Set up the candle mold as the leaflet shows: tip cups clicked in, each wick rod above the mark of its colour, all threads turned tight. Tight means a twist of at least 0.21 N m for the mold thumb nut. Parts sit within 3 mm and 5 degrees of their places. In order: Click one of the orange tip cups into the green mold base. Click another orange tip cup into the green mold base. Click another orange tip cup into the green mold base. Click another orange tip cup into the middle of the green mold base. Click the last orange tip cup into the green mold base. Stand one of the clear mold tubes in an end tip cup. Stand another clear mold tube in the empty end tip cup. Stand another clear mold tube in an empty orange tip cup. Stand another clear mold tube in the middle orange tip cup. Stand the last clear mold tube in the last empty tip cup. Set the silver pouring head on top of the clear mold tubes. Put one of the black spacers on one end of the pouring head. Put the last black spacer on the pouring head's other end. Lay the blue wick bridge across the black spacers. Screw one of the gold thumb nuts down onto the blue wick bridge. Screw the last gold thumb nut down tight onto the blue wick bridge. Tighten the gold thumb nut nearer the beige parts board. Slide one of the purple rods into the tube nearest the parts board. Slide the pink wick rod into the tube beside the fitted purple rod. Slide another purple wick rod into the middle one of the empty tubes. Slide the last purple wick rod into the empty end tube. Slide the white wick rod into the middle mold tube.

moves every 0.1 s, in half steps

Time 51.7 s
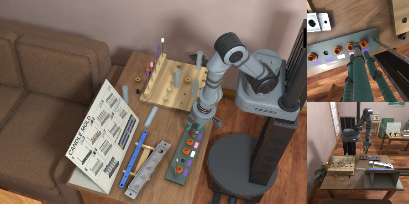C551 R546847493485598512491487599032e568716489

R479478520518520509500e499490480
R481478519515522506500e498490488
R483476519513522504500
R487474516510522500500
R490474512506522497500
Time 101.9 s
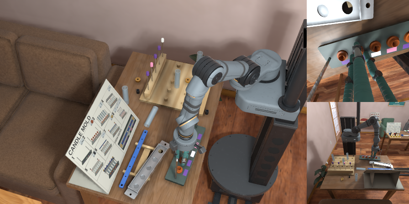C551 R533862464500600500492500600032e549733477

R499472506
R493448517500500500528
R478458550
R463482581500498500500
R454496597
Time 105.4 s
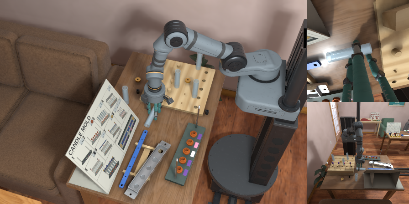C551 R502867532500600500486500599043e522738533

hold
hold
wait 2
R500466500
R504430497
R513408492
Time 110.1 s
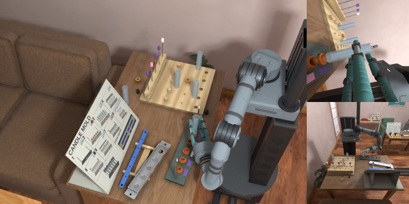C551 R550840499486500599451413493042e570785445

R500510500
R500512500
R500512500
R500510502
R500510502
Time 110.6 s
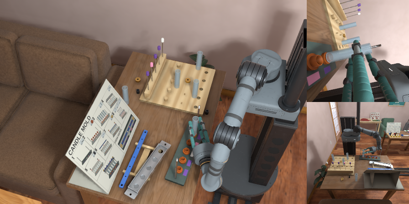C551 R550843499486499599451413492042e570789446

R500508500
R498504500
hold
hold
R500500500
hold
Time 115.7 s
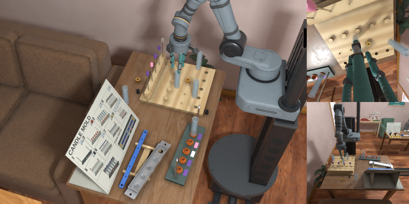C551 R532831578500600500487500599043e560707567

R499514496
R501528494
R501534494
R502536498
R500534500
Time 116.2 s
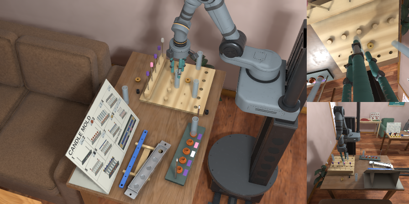C551 R532840577500600500487500599043e554711569

R500526500
R500514500
hold
hold
R500500500500500500476
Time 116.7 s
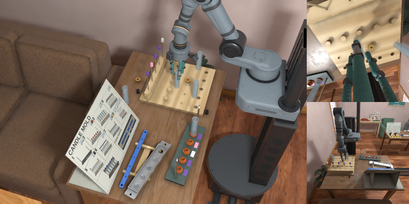C551 R532842577500600500487500599043e550713570

R500500500
hold
hold
hold
hold
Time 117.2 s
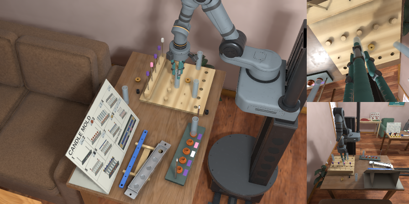C551 R532842577500600500487500599029e550713570

hold
hold
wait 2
R500472488
R499450470500498500500
R501462435500496500500
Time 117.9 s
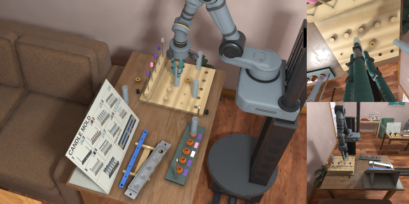C551 R531836572499600500486500599028e555709566

R500486405500494500500
R496496393500492498500
R496496389500492498500
R498496391498494500500
R500496392498494500500
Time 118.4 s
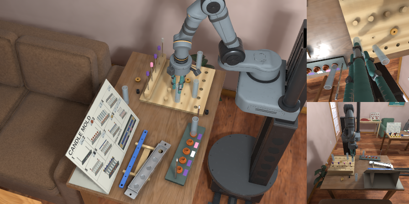C551 R531834543500600501480499598028e556707545

R500496392498494500500
R498498391498494500500
R498498391498494500500
R498496393498494500500
R500496392498494498500
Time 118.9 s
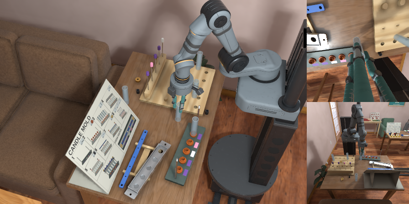C551 R531833513500600501474499597028e557707524

R498496393498494500500
R498496393498494500500
R500496392498494500500
R498496393498494500500
R498496393498492500500
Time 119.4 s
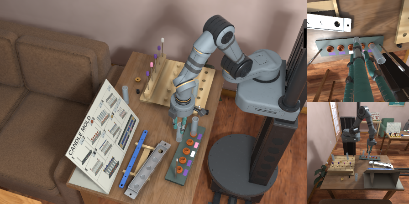C551 R530832483500600501469500595028e558710505

R498496395498492500500
R498496393498494500500
R498496395498494500500
R498498401498494502500
R498508427498496502500
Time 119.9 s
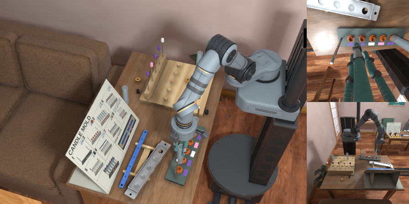C551 R530831457500600501464500593028e559717487

R499516458
R499512482
hold
hold
hold
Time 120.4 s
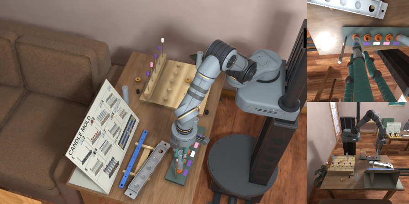C551 R530834451500600500463500593028e559719483

hold
R498502500
R496506501500498498500
R494510501
R494510501
R496510501
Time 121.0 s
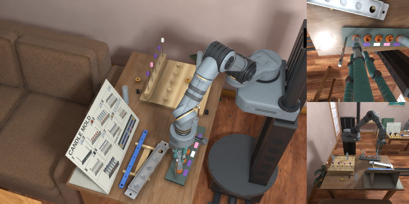C551 R529836452501600500462500593028e557721483

R498510500
R500512500
R500512500
R500510500
R500510500
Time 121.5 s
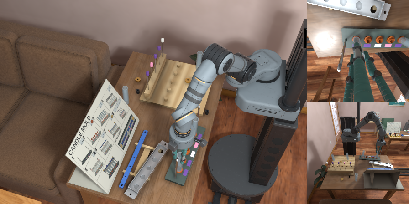C551 R529839452501600500462500593028e556722482

R500512500
R500508500
hold
hold
hold
R498500500500500500511
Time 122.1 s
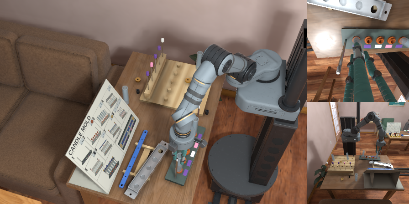C551 R529840452501600500462500593028e556723481

hold
hold
hold
R500494500
R500468500
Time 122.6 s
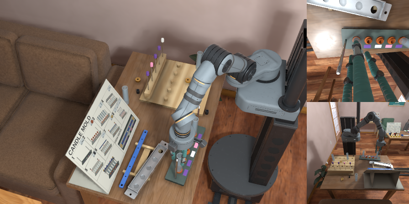C551 R528840452501600500462500593039e556723482

R499442504500500500504
R483440529500502500500
R465454557500506500500
R450480577500508498500
R442498589502510498500
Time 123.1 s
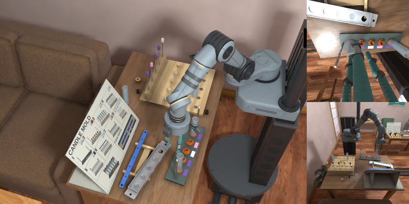C551 R522827462500600499466501594043e556716493

R441506593502512500500
R442506589500510500500
R442506591500510500500
R442506591502510500500
R440506591502510502500
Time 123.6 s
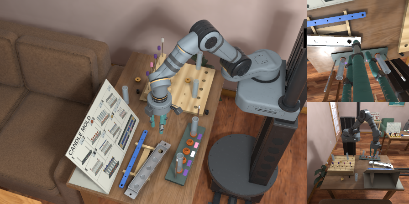C551 R505829488501600499475501597043e545717508

R442504589500510502500
R442504591500512502500
R442504591500512500500
R442506591500510500500
R442506591500510502500
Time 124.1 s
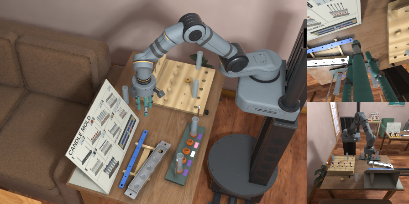C551 R491830510501600499485501599043e535722524

R442506591502510502500
R442504589502510502500
R442504589500512502500
R442506591500510502500
R442506591500510502500
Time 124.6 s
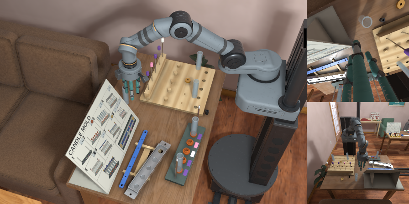C551 R473832538501600500495500600043e526732539

R447506582500510502500
R461514557500506502500
R475520535500504502500
R488512514
hold
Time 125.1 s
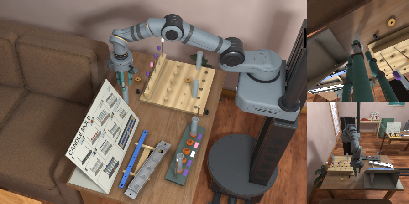C551 R464835552500600499501501600043e520743548

hold
hold
R500514500
R502530502500502500500
R502538502
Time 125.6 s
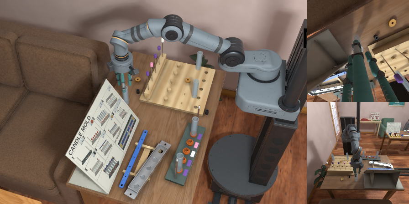C551 R464838552500600500502500600043e519743548

R502536500
R500532500
R500526500
R500516500
hold
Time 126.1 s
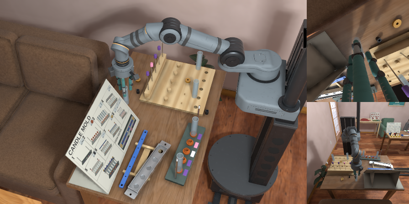C551 R464846552500600500502500600043e518747548

hold
R500500500500500500476
hold
R500500500
hold
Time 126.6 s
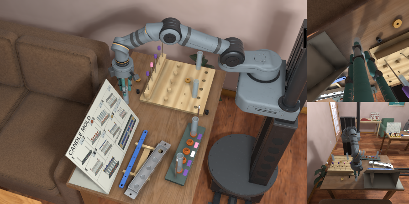C551 R464846552500600500502500600029e518747548

hold
hold
hold
hold
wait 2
R519488483
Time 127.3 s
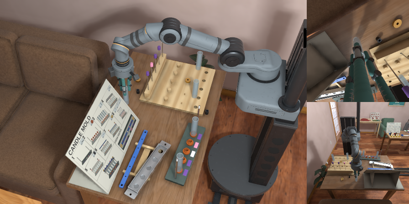C551 R465846552500600500502500600027e518747548

R543476464500502500500
R564472447
R580478434502504500500
R586482431502504498500
R586484433499504496500
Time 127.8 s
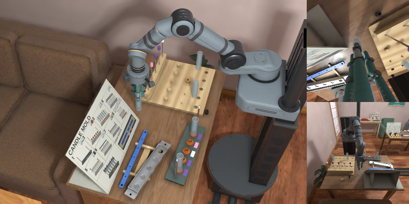C551 R484839535498600500505500600027e528728538

R584484433499504496500
R584484433499504496500
R586482431500504498500
R586482431500504498500
R584482433
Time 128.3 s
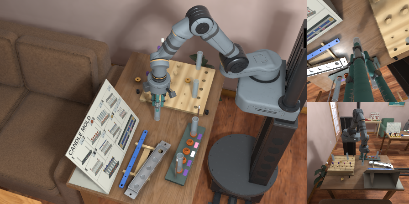C551 R505835519498600500509500600027e543715525

R584484431499504496500
R582484431
R582484431500504498500
R584482433500504498500
R584484433500504498500
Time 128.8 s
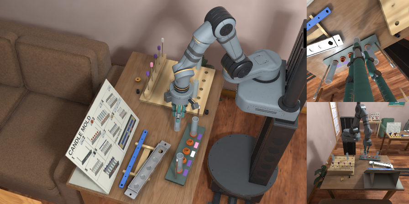C551 R531830498499600500513500599027e560708513

R580492436
R571504441500502498500
R544522462500502498500
R518536485
R504526497
